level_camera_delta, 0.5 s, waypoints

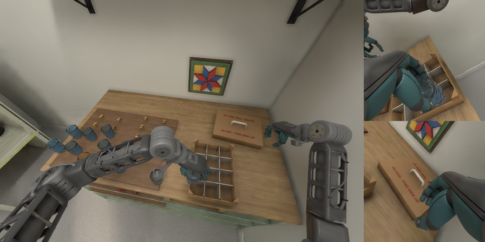R 413 539 341, 0 100 0, -17 0 99, 34, tips 15 22 124, 23 71 125, 6 71 125, -10 41 67. L 46 537 180, 0 100 0, -99 0 13, 45, tips 16 -15 124, 24 -74 126, 7 -76 125, -10 -42 56. Base. Camera 1574, 0 76 64, 100 0 0

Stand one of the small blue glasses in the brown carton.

R500500500500500500501t500500500i500500500m500500500r500500500 L520506485500505500485t501485498i499506499m500508498r500501500 B500500500
